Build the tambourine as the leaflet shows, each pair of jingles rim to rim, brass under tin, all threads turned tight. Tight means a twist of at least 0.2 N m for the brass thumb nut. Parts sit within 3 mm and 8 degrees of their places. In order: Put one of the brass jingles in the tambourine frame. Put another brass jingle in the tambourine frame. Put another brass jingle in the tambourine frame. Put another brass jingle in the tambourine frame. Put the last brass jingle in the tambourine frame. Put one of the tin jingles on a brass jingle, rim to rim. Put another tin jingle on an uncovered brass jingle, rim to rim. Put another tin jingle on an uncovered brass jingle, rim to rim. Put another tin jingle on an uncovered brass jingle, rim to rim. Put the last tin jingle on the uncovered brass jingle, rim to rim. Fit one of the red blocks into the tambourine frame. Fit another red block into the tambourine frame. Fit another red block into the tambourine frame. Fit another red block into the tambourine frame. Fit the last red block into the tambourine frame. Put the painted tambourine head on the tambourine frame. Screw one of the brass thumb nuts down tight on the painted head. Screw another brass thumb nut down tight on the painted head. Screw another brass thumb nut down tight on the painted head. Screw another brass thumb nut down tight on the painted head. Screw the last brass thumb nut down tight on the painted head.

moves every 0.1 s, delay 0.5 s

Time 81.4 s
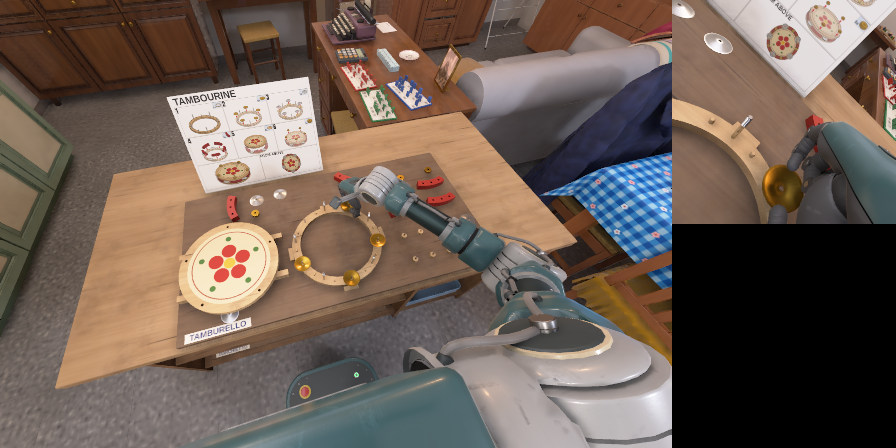C558 R507659365500600501457500590023t516521606i517573608m507545563r490543556l478541551e581608289

R499502498
R499506498
R499508498
R500507499
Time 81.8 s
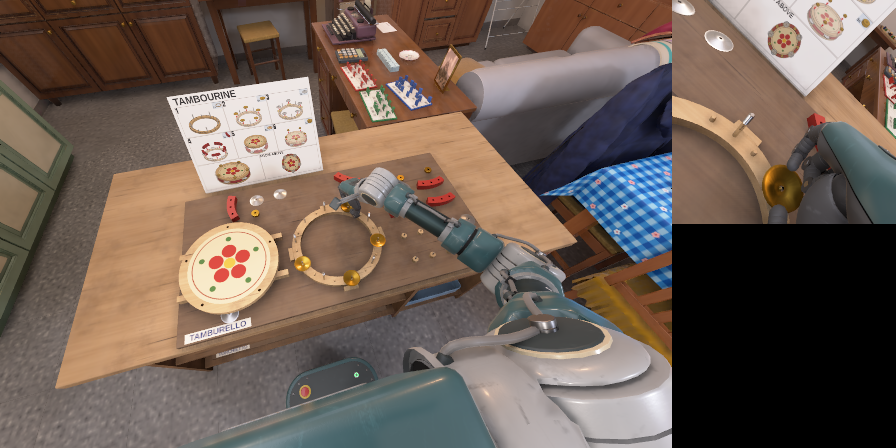C558 R507660365500600500457500590023t516521606i517573608m507545563r490543556l478541551e581609289

R500505499
hold
R499501499
hold
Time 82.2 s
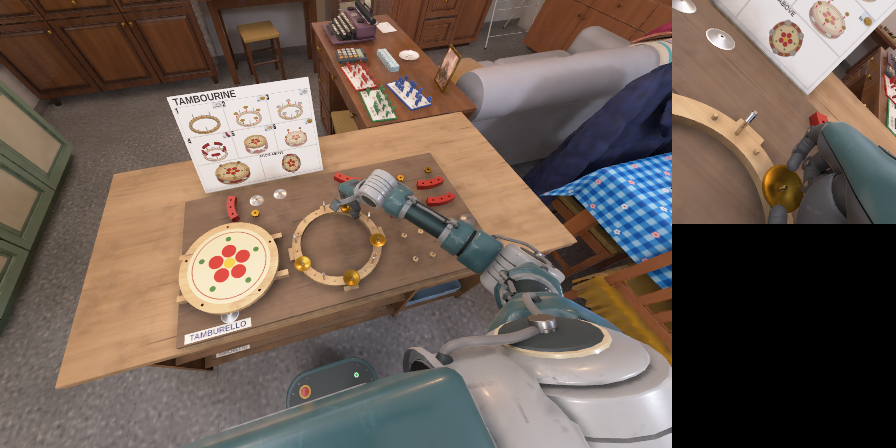C558 R507661365500600501457500590023t516521606i517573608m507545563r490543556l478541551e580609288

hold
Ri501493498l500501499
Rt500504500i500496499m500499502r500499502l500500501
Rt499498501i499502500m500498507r500497504l501497503
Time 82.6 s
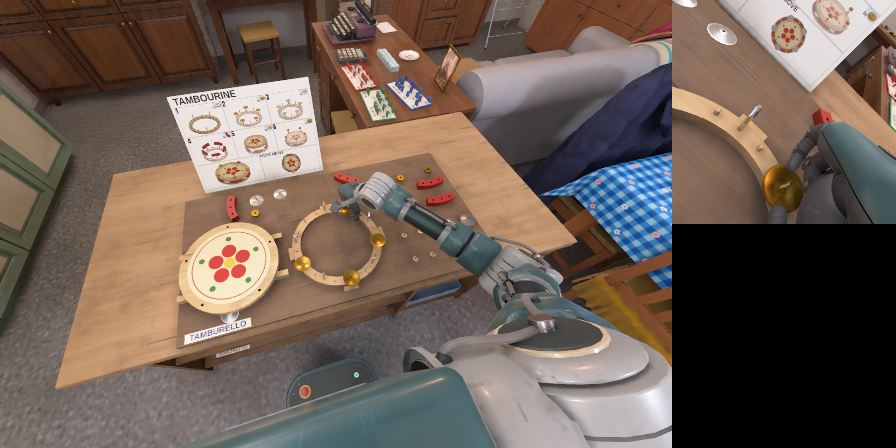C558 R507663365500600501457500590023t516521606i517573608m507545563r490543556l478541551e580610288

Rt499494502i499506501m500500508r500498508l501498507
Rt499493502i499507502m500499508r500499507
R499498499i499505501m500500505l500500504
R499492499t500498500r500500502
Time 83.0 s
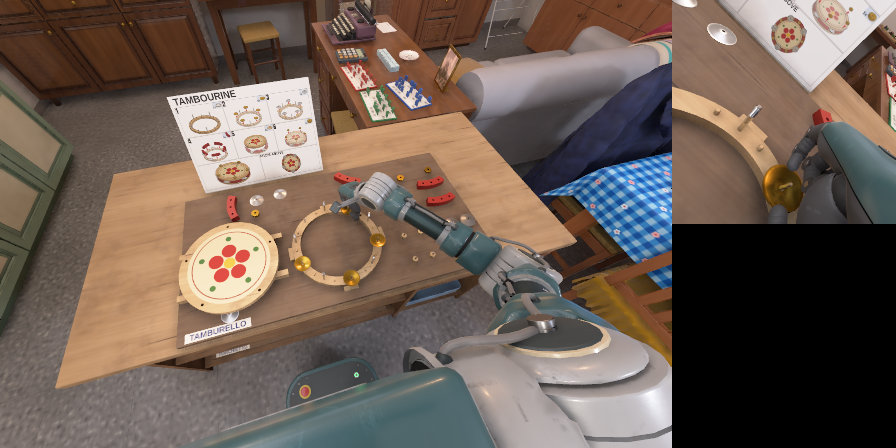C558 R507663365500600501457500590023t516521606i517573608m507545563r490543556l478542551e580610288

R500483498l500500501
R503469498l500500501
R510460495500499499500
R528465489500498500500
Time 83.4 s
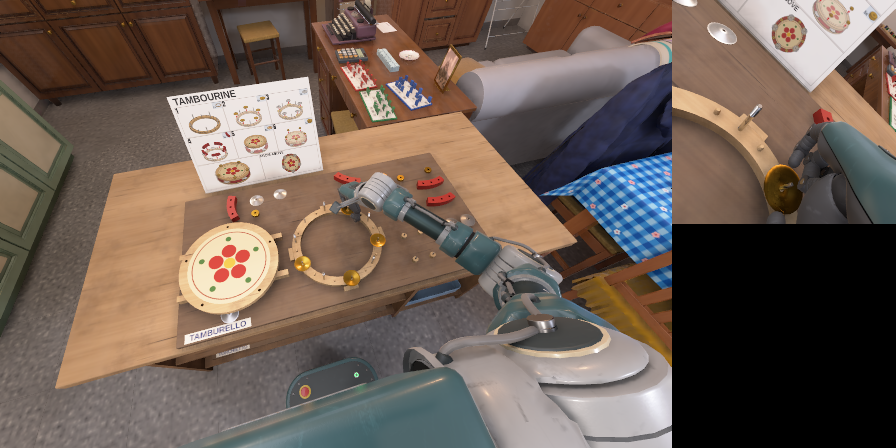C558 R507664365500600500457500590031t515515608i516579609m507544572r490540564l479539558e580610288

R547480482499497500500
R560492477499497500500
R563497476500496500500e552452470
R562499476500496500500e548443471
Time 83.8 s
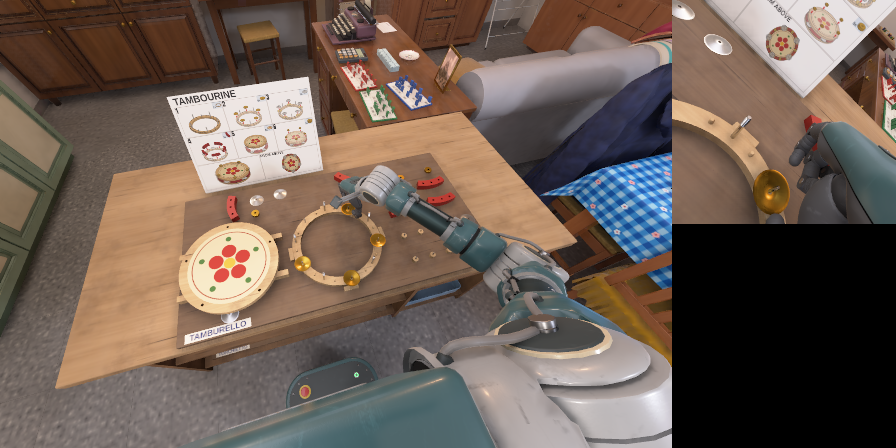C558 R508655365500600501457499590033t516514608i515580609m507544574r490540566l479539559e582608288

R562499477500497500500e541434475
R562499477499497500500
R563499477499497500500
R559499478500497500500
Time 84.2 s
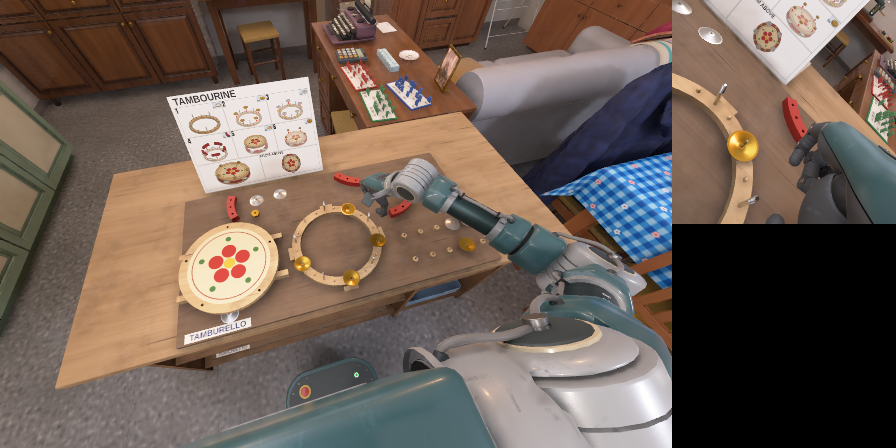C558 R527648358501600500453500588033t516514608i515580609m507544574r490540566l478539560e597597283

R554499478500497500500
R544499481
R533499486500498500500e498470498
R525501488
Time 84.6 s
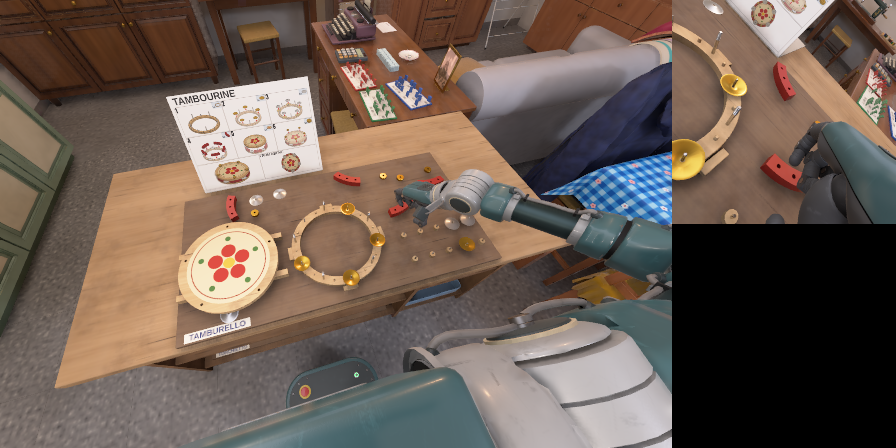C558 R552647350500600500449500586033t516514608i515580609m507544574r490540566l478539560e614571272

R522501489500499500500
R522500488500499500500
R523504488500498500500
R528512488500497500500
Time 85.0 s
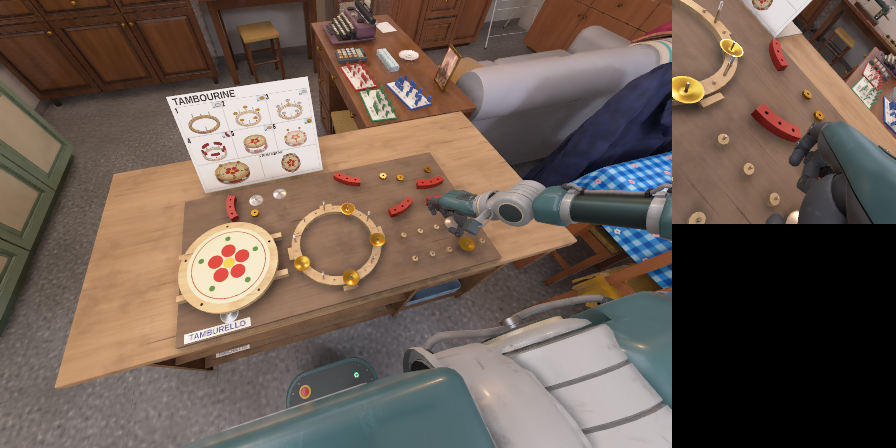C558 R574647342500600500445500584033t516514608i515580609m507544574r490540566l478539560e616541271

R530520489
R521522493500498500500
R509521496
R501514498
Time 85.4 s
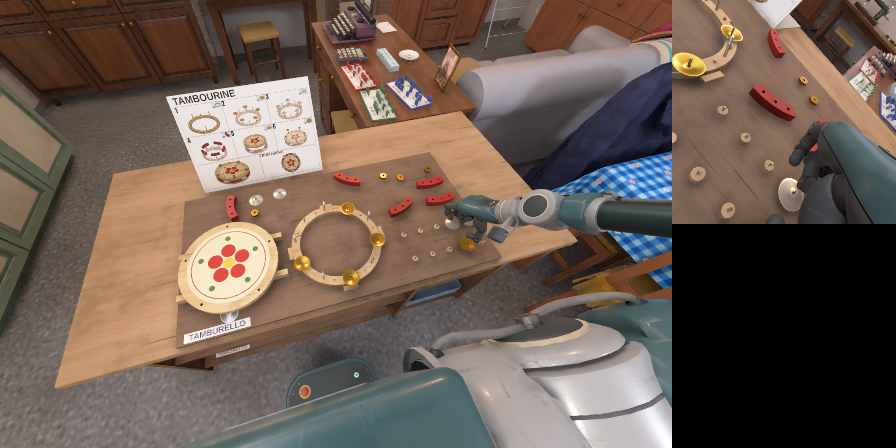C558 R583647338500600500444500583033t516514608i515580609m507544574r490540566l478539560e617540266

R499506499500499499500
hold
hold
hold
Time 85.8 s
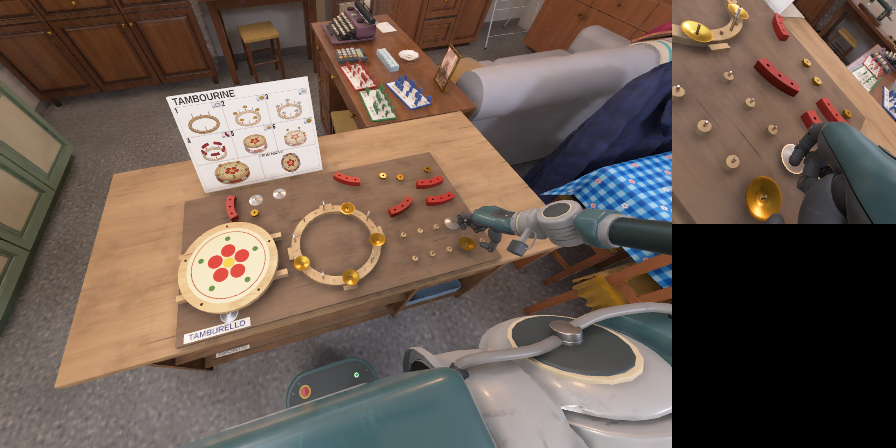C558 R593655335500600500442500581033t516514608i515580609m507544574r490540566l478539560e619545262

R499503499
R498508499
R498512499
R499512500
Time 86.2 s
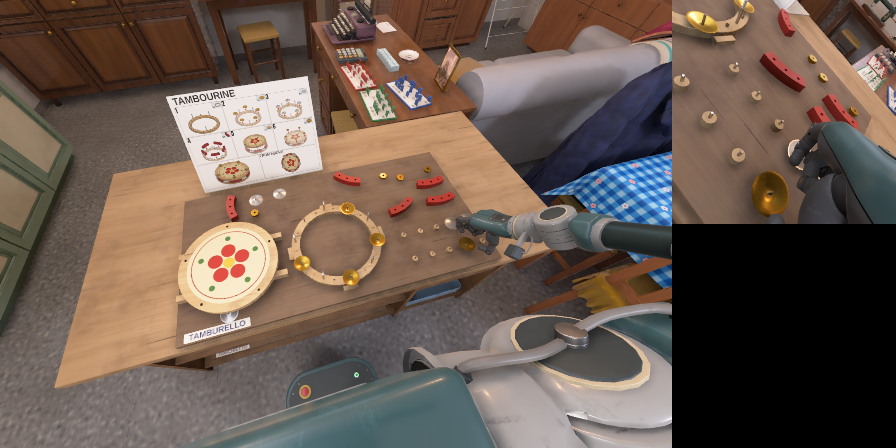C558 R593658335501600500441500581033t516514608i515580609m507544574r490540566l478539560e619548263

R499509500
R499506500
R499502499
hold
R499499499
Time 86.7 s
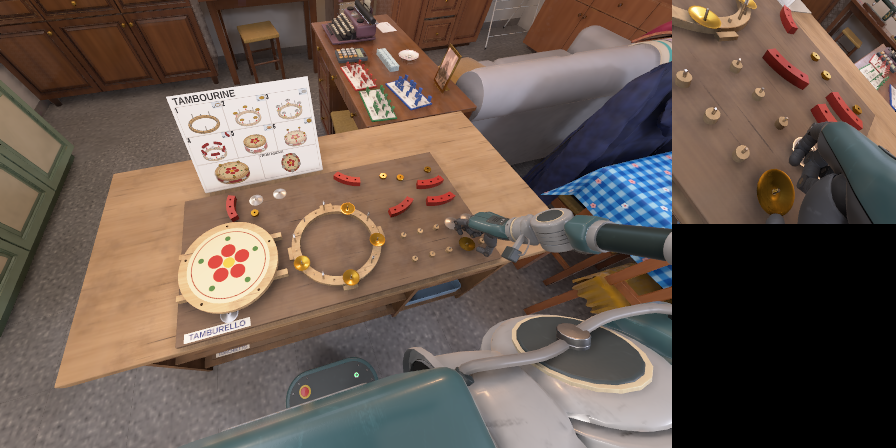C558 R593661334501600500441500581033t516514608i515580609m507544574r490540566l478539560e618550264

hold
hold
hold
Rt501505498i501495498
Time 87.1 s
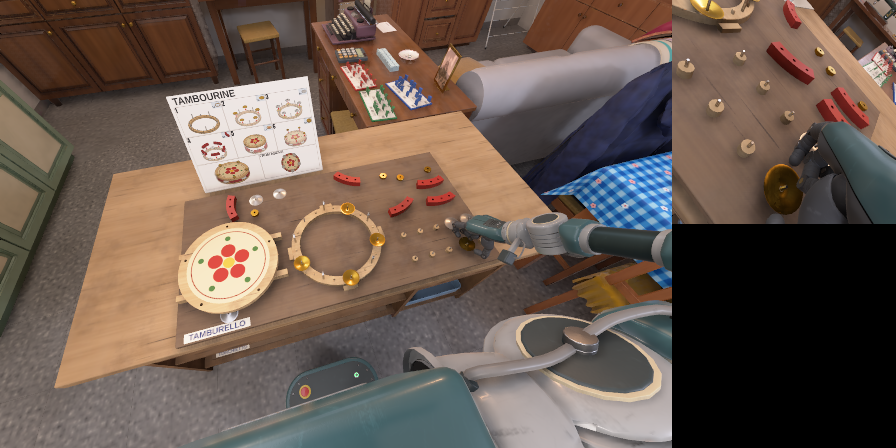C558 R593664335501600500441500581033t516514608i515580609m507544574r490540566l478539560e618552265

hold
Ri501496499
Rt500502500i500499500
Rt500502500i500498500
R499499499500501500500t500505499i500495499m500500497r500500497l501500498
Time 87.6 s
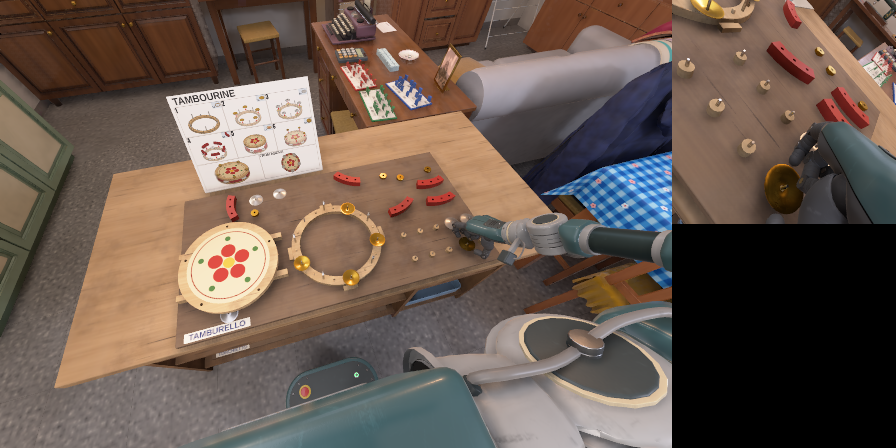C558 R593664335501600500441500581033t516514608i515580609m507544574r490540566l478539560e618552265

Rt500506498i501494498
R499498499500500500500m500500497r500500497l501500497
R498495499t500503499i500496499m500500497r500500497
R498492500t500502500i500497500m500500497r500500497l500500498
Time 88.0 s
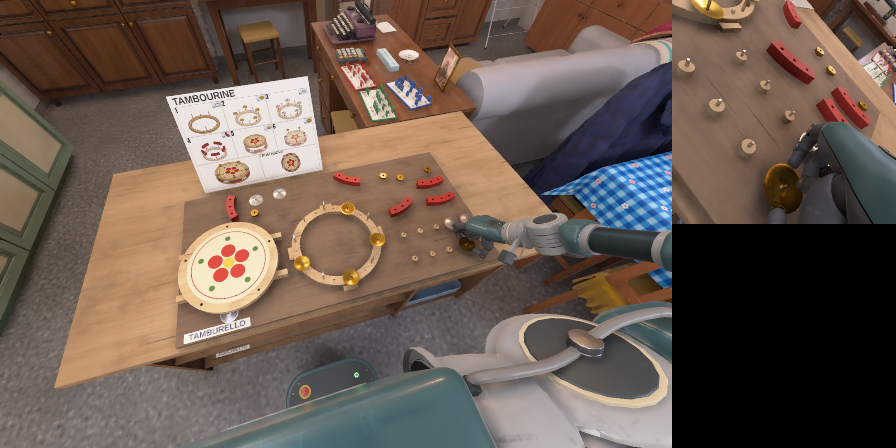C558 R593664335501600500441500581027t516518607i516576608m507544574r490540566l478539560e618552265

R499488500m500500497r500501498l500500498
R499485499t501503500l500501498
R496475500t501504499i500496499
R491466501
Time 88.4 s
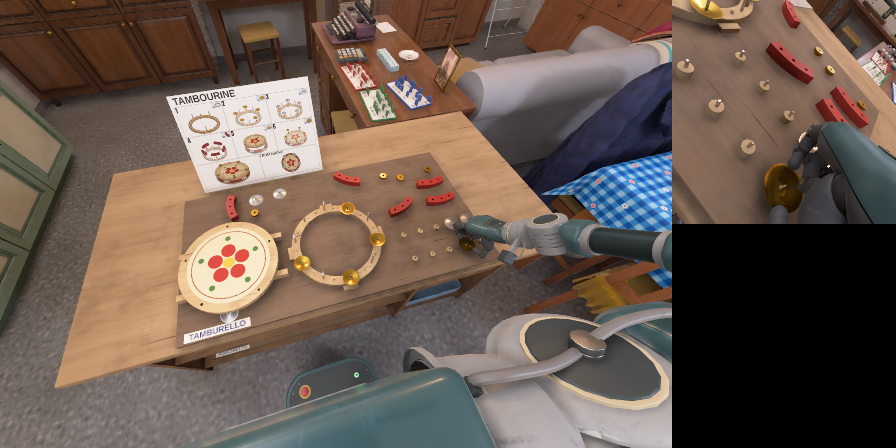C558 R593664334501600500441500581023t516521606i517574607m507544570r490540562l479539556e618552265

R478470503e501487493
R464481504
R456489506
R458494506
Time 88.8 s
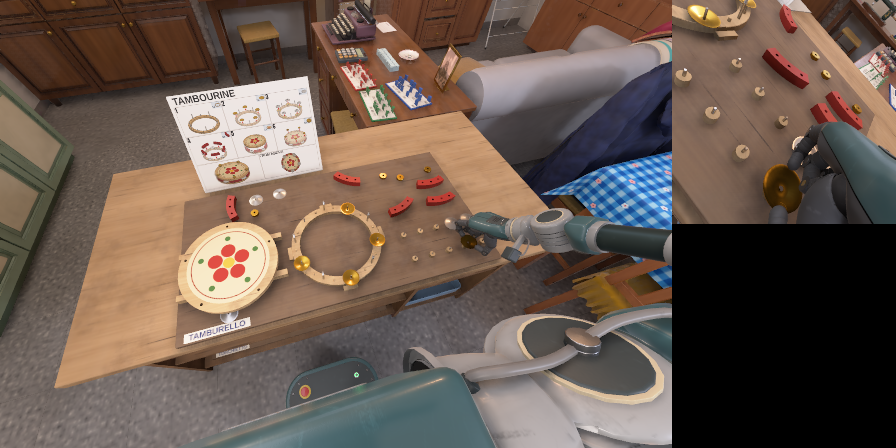C558 R593659334501600500441500581023t516520606i517573607m507544567r490541560l479540554e619550263

R461497505
R462499504
R459499504
R448499506
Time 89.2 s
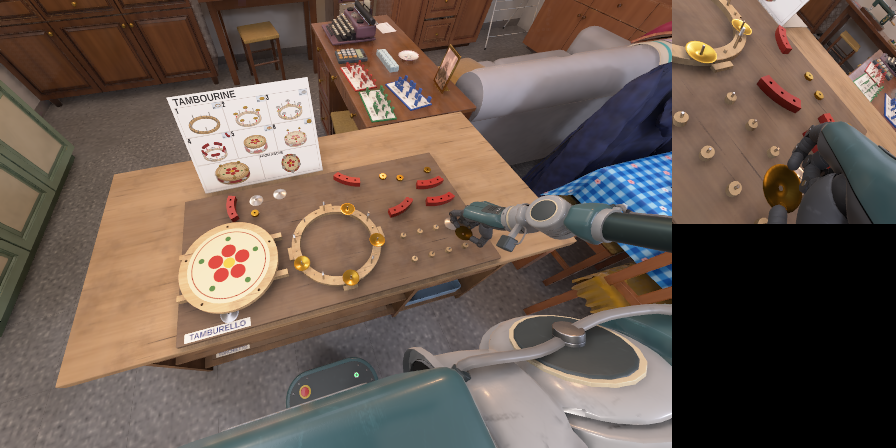C558 R583650336501600501441500581023t517521606i516573607m507544567r490541560l479540554e619545261

R438499508
R432499510
R431498511500500500500e484549526
R431498511
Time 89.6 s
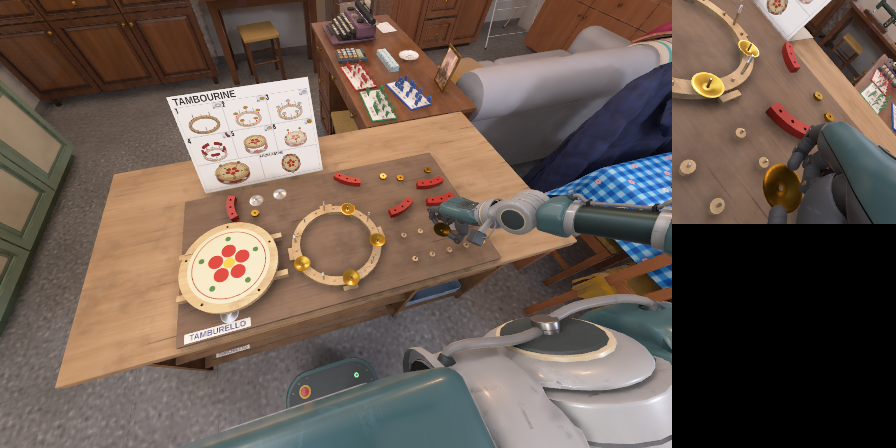C558 R569649338501600500441500581023t517521606i516573607m507544567r490541560l479540554e618547266

R431499510
R431498510501499500500
R431499510
R431499510
